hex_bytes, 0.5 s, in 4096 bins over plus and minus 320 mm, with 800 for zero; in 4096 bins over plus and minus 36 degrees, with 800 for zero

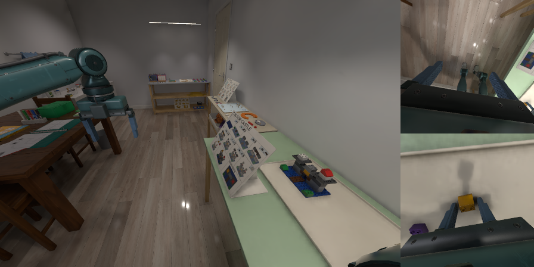R 515 548 84, 0 100 1, -30 -1 95, 46. L -274 224 371, 0 100 0, 98 0 19, 110. Base. Camera 570, 0 51 86, 100 0 0

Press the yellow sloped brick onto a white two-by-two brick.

8008008007FF8017E4F85800800800800800800000800800800
